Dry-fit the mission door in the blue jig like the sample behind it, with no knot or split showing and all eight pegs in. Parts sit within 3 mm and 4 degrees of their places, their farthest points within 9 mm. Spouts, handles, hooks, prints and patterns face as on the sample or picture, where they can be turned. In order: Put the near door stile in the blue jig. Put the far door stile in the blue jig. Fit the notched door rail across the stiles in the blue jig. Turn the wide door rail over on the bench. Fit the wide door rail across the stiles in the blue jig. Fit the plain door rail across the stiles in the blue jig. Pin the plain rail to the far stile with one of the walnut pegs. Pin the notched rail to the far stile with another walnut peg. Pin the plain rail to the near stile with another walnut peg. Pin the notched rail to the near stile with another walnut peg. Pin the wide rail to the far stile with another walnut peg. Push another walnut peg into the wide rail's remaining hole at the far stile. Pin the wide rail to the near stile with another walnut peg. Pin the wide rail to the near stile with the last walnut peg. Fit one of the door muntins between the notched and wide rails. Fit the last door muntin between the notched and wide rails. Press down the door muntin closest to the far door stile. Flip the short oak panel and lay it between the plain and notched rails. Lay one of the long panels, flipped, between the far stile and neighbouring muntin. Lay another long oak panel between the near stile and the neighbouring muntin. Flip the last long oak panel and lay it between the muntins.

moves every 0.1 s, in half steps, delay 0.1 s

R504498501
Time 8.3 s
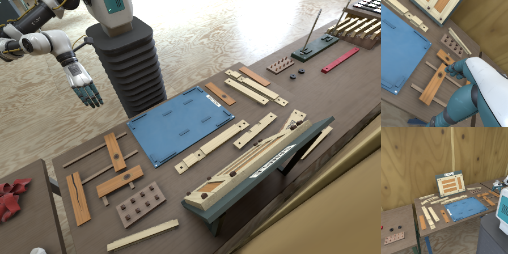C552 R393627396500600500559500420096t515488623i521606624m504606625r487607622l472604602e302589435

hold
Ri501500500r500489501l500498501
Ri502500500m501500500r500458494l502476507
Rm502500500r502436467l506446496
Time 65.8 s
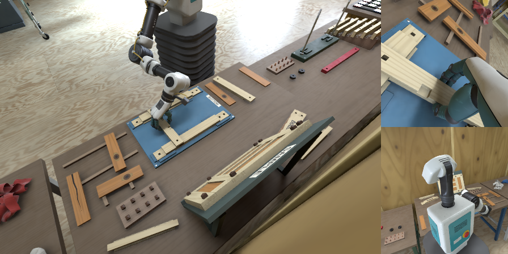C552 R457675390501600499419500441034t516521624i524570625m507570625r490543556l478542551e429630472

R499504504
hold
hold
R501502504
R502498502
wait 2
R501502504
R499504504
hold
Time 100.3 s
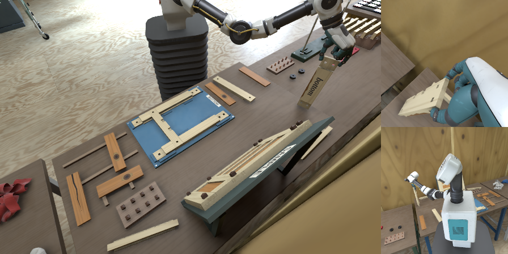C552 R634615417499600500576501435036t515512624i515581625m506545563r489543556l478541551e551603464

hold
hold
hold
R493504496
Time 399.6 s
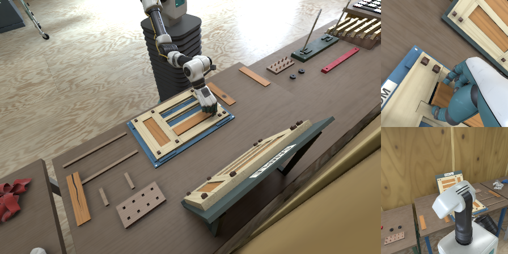C552 R513673408499600500557501418028t514516624i515575625m506544567r490542559l478541553e460642495

hold
hold
R502496502500502500500
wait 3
R500496502500498500500
R500496502500496500500
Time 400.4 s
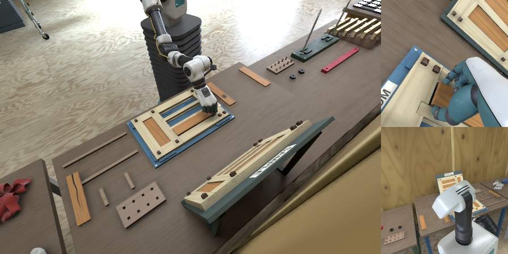C552 R513673408499600501557501418028t514516624i515575625m506544567r490542559l478541553e460642495

R498496502500494500500
hold
R499496504
hold
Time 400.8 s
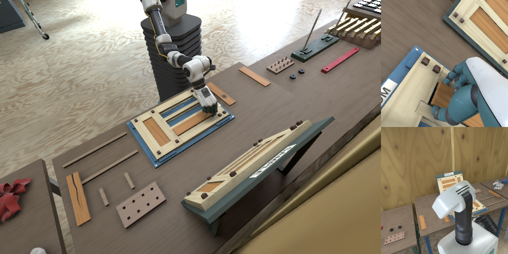C552 R513673408499600501559501419028t515516624i515575625m506544567r490542559l478541553e460642495

hold
hold
hold
R499496504500502500500
R500496502500504500500
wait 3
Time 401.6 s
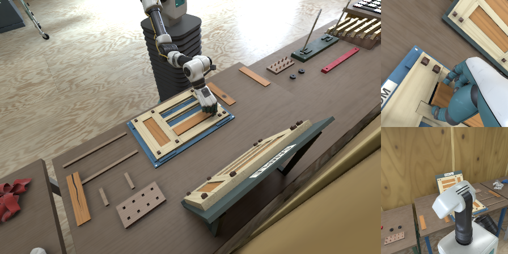C552 R513673408499600501557501418028t514516624i515575625m506544567r490542559l478541553e460642495

R499496504498502500500
R499496504498504500500
R499496504500506500500
hold
hold
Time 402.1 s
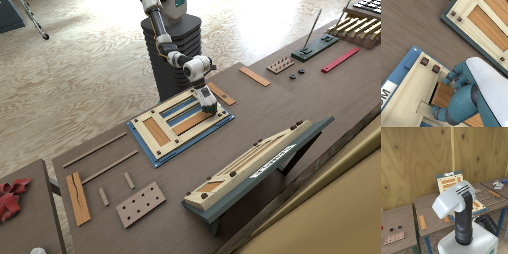C552 R513673408500600500556500417028t514516624i515575625m506544567r490542559l478541553e460642496

hold
R500496502500498500500
R500496502500496500500
R500496502500494500500
R499496504500494500500
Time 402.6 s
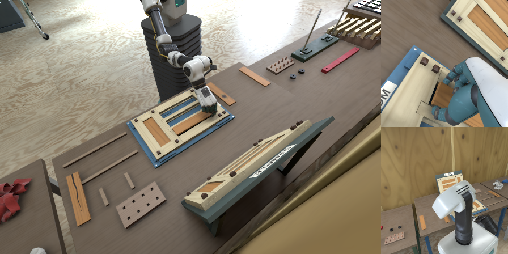C552 R513673408499600501556501417028t514516624i515575625m506544567r490542559l478541553e460642495

hold
R499496504500498500500
hold
hold
R503496505
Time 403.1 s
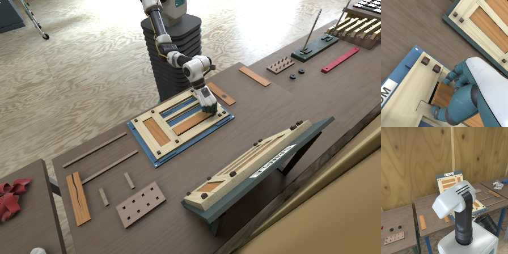C552 R513673409499600501558501419028t515516624i515575625m506544567r490542559l478541553e459642495

R507496506500498500500
hold
hold
hold
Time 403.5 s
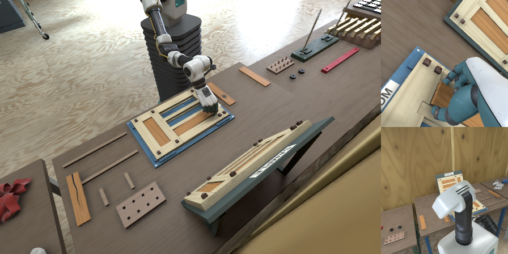C552 R514673409499600501559501419028t515516624i515575625m506544567r490542559l478541553e460642495

R498496502
R494496501
hold
hold
R500496502
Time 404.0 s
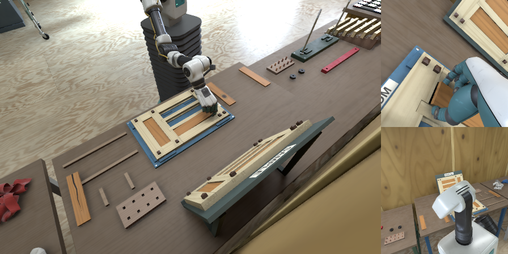C552 R513673409499600501559501419028t515516624i515575625m506544567r490542559l478541553e460642495

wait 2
Rt500503500i501497500
Rt499500500i500500501
Rt500498500i500502500
Rt500496500i500504500
Rt500496500i500504500
Rt500498500i500504500
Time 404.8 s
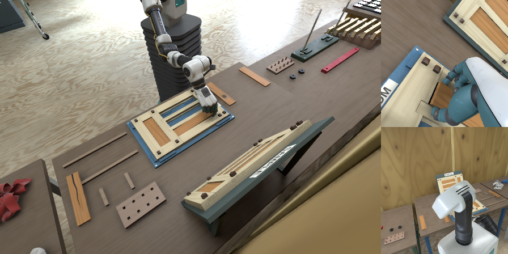C552 R513673408499600501559501419031t515514624i515576625m506544567r490542559l478541553e460642495

hold
Ri500503500
hold
hold
R499490504i499501499
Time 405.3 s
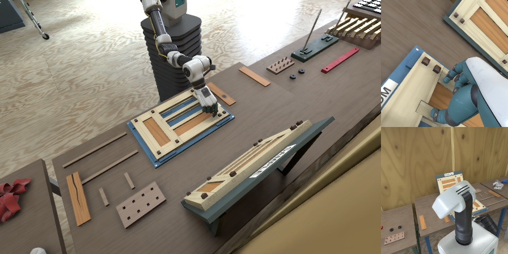C552 R513673408499600501559501419035t515512624i515581625m506544567r490542559l478541553e460642495

R499478504
R500470502i500501500m500500502r500500502l500500501
R500466502m500500504r500500503l501498503
R499474504i501500501m500500506r500500504
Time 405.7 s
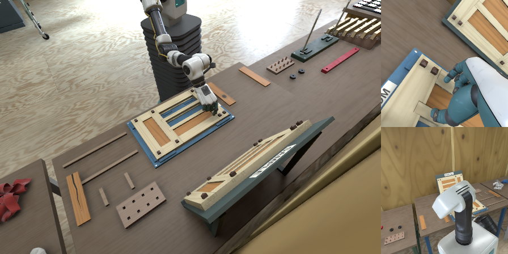C552 R513669408499600501559501419036t515512624i514582625m506543569r490541560l478540555e460641494

Rm500500505l501499503
Rr500500502l500500502
Rm500500502r500500502l500500502
Rr500500502l500500502
hold
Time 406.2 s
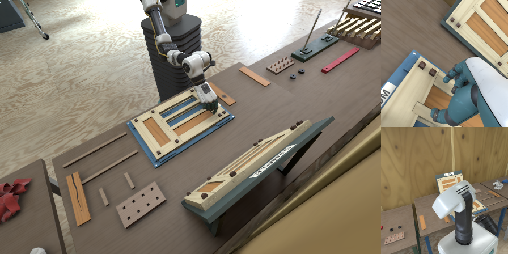C552 R513667409499600501559501419036t515512624i515582626m506543574r490541565l479539559e460640494

Rt500498500i501504500m500500504r500499501
Rt500490501i503511501m499502520r500499501
Rt500482500i505518500m499522542
Rt501480499i506517499m500555546
Rt501485498i506511499m501554531
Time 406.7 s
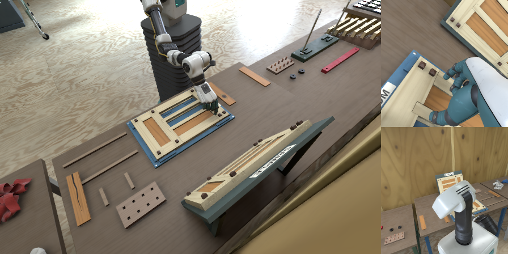C552 R513667409499600501559501419051t515503625i518592627m505545595r490540566l479539559e460640494

Ri504507498m501542509
Rt500497499m501519500
hold
R501494504t500505501i500497500m500493500
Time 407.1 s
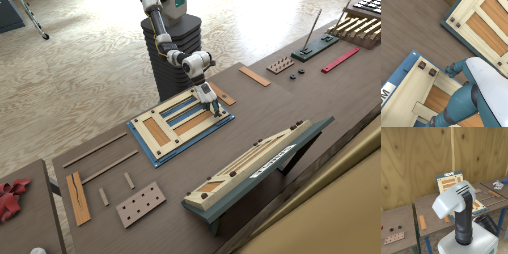C552 R513667409499600501559501419096t515488623i523602626m506603626r490540566l479539559e460640494

R508492512498496500500t500516502i500491500m500489500
R517488524498488500500t500516501m500489499
R534490548500476500500t500513500m500489499
R554494571500464498500t499509500i501494499m500489500
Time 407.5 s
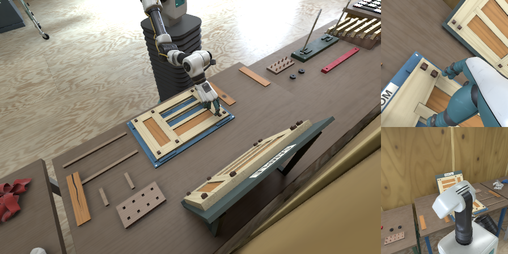C552 R515667410499600500562500421078t516501625i523593627m506595625r490540566l479539559e460641495

R570496593500454498500i501492500m500495501
R578496603500448500500t500503500i500497500m500496501
R582496610500444500500i500497500m500498500
R584496610500444500500t501505500m500496499
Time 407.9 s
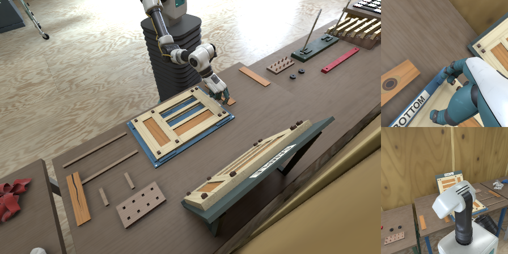C552 R527666427500600500582500442062t515509625i524586626m506586626r490540566l479539559e464646500

R584496610500444498500t500500499m500499500
R583496608502444498500t500507500i500498500m500496500
R583496608502444500500t500498500i500499500m500501500
R583496608500444500500
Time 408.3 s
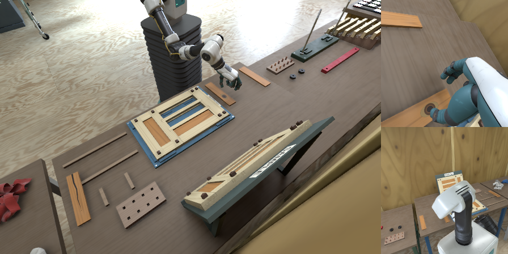C552 R545666451500600500598500482055t515513624i524584626m506582625r490540566l479539559e477647511

R582496610500444500500
R582496610500444498500
R582496610502444498500
R581496608500446500500
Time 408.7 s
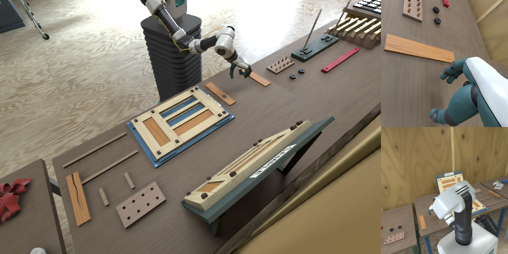C552 R560666469500600500599500516059t515510625i524584626m506584625r490540566l479539559e487645518

R578496603500448500500
R570500593500452500500
R549512568500466500500
R529526543500478498500
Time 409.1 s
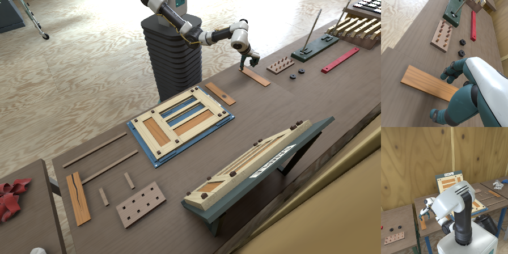C552 R575667489500600500587500549059t515510625i524584626m506584625r490540566l479539559e499637526

R512534521
R504532509
R499520504500500500500
R500506502
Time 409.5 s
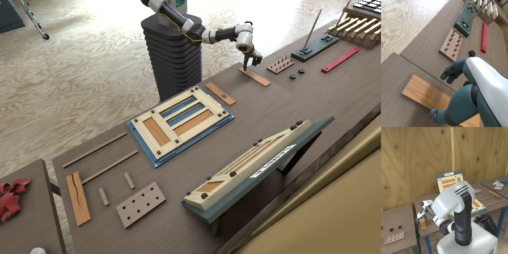C552 R579674495500600501582499558059t515510625i524584626m506584625r490540566l479539559e501636528

hold
hold
hold
R500508502
R500520502
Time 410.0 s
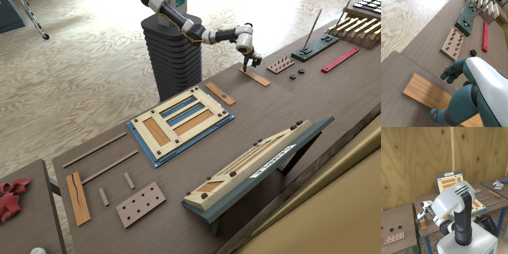C552 R579674495500600501582499558059t515510625i524584626m506584625r490540566l479539559e501636528

R500528502
R502526502
R500522502
R499516504
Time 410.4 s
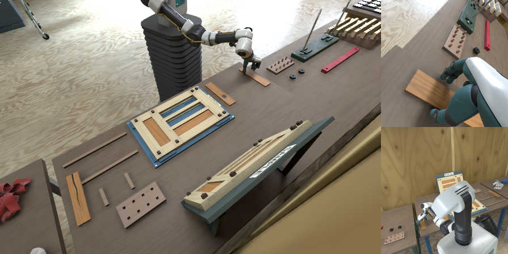C552 R579680495500600501582499558059t515510625i524584626m506584625r490540566l479539559e501636528

R499508504
hold
hold
hold
hold
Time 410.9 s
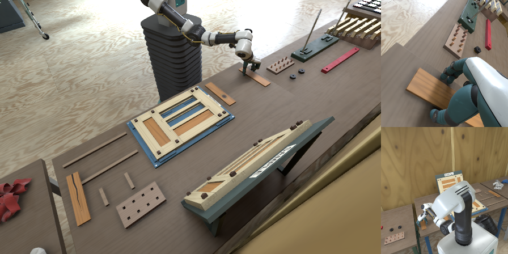C552 R579681495500600500582500558060t515510624i524584626m506584625r490540566l479539559e501636528

R500504502
Rt500499500i500500499
hold
Rt499500500
R497502503500500500500
Ri500500501
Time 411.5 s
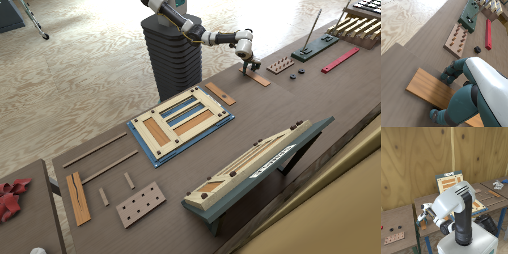C552 R580681495500600500582500558060t516509624i524584625m506584625r490540566l479539559e501636528

hold
hold
Rt499505500i500495500m500495500
Rt500505500i500496500
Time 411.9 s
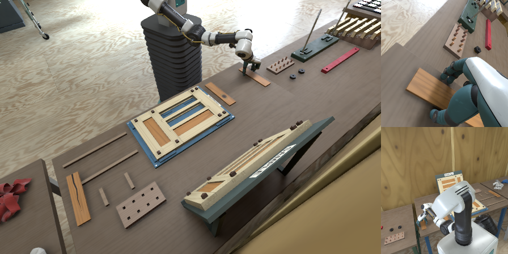C552 R580681495500600500582500558060t515509624i524584626m506584625r490540566l479539559e501636528

Rm500495500
Rt500505500i500495500m500495500
Rm500495500
Rt499500500i500495500m500495500
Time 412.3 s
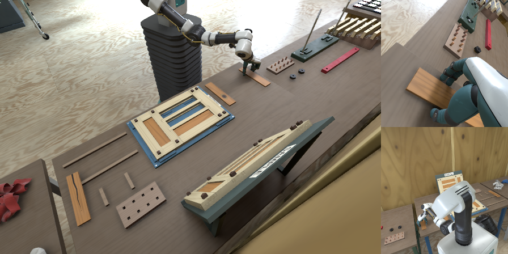C552 R579681495500600500582500558053t515511624i524581626m506578625r490540566l479539559e501636528

Rt500499500i500495500m500495500
Ri500495500m500495500
Ri500494500m500495500
R498504502i500494500m500498500
Ri500494500m500501500
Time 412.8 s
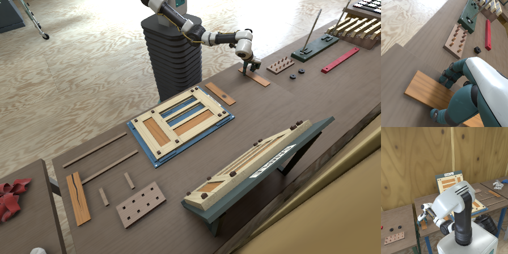C552 R580681495501600501582499558048t515510624i524576626m506571625r490540566l479539559e501636528

Rt500501500i499493500
Ri499493499
Ri499492499
Ri500492499
Rt500506500i500497500m500498500
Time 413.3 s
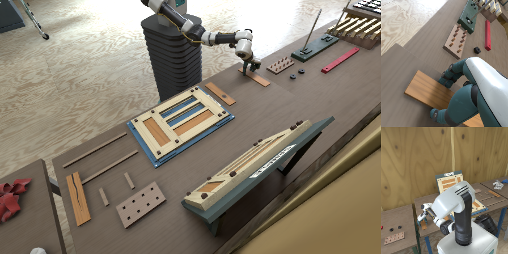C552 R580681495501600501582499558046t515511624i524571626m506573625r490540566l479539559e501636528

Rt500514499i499494499m500494499r500500498l500500499
Rt501522497i499490497m500491497r500500497l501500497
R497494503t501522497i498489497m500491497
R497476503t502523497i499487497m500490497r500500497
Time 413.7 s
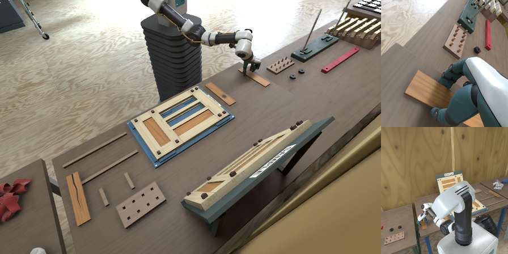C552 R580681495501600500582499558043t515513624i524570626m506571625r490540563l479539557e501636528

R499452504r500500497l501500498
R501434504l500500498
R501432504t502522496m499490497r500500497l500500498
R500444502l500500498
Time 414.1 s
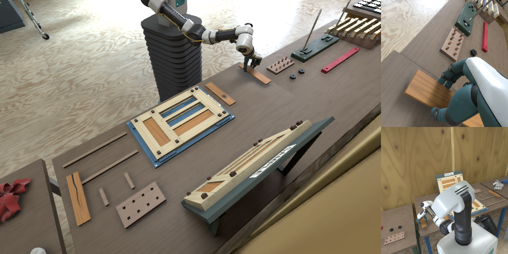C552 R580672495500600500582499558043t515513625i524570626m507571625r490540561l479539555e501636528

R498462502r500501497l500501498
hold
R500492502
Rr499501498l500501499
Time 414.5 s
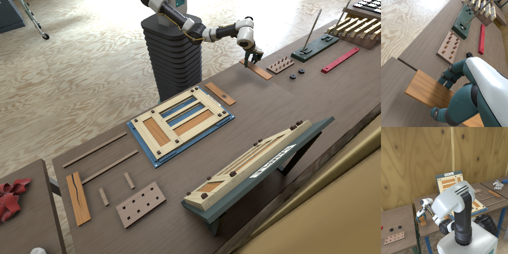C552 R579666495500600500582500558043t515513624i524570626m506571625r490541558l479540553e502634528

hold
hold
Rr500502499l500501499
hold
R500498502
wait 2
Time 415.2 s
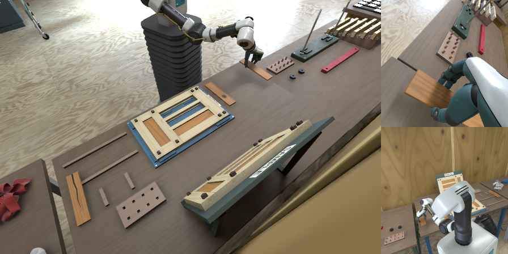C552 R579667495500600500582500558043t515513624i524570626m506571625r490543556l478542551e502634528

R499496504
hold
B500499500
B498493500
B495482500
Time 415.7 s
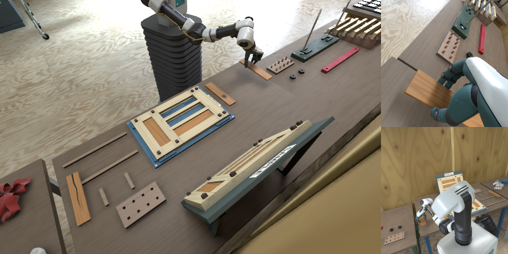C552 R579667495500600500582500558043t515513624i524570626m506571625r490543556l478542551e502634528

B492472500
B491470500
Rt503523496i498487497 B492476500
hold
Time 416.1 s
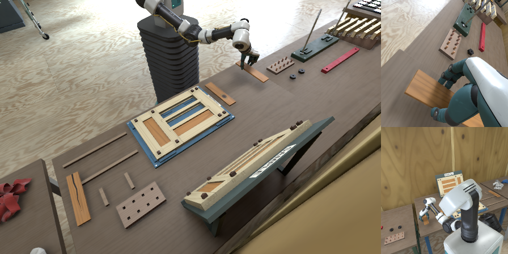C552 R569666488500600501582499558043t515513624i524570626m506571625r490543556l478542551e492634521

hold
hold
hold
hold
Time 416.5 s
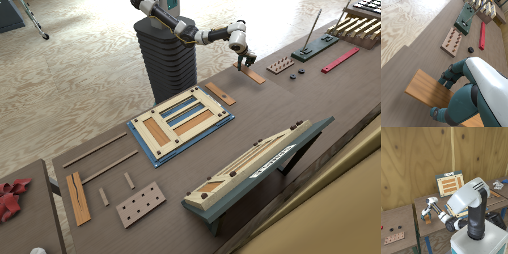C552 R569667488500600500582500558042t516513625i524570626m506571625r490543556l478542551e492633521

hold
hold
hold
hold
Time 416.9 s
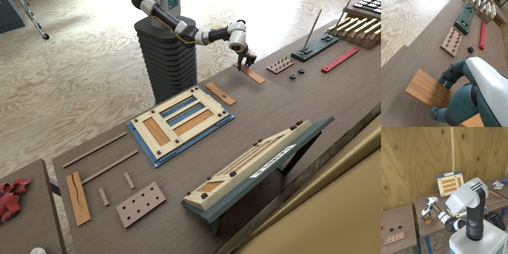C552 R569667488500600500582499558042t516513625i524570626m506571625r490543556l478542551e492634521

hold
hold
R496484501500502500500
R489476495500504500500
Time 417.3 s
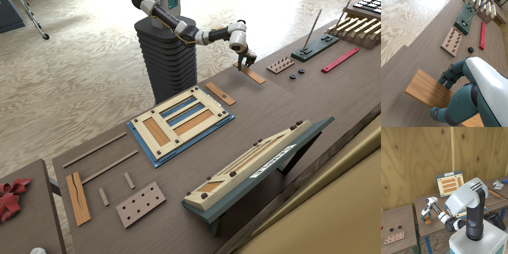C552 R569667488500600500582500558042t516513625i524570626m506571625r490543556l478542551e492634521

R471476483500514500500
R450486467500526500500
R425494451500542500500
R407496439500550500500
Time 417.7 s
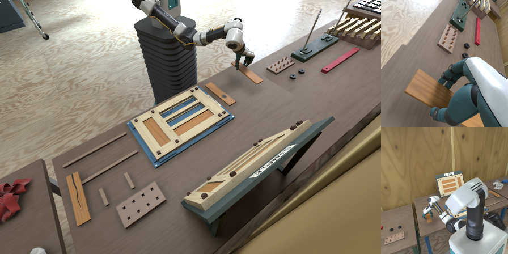C552 R562663483500600501588499547042t516513624i524570626m506571625r490543556l478542551e486641520

R396498432500554500500
R394496430500556500500t501523496
R393496428500558500500
R393496430502558502500
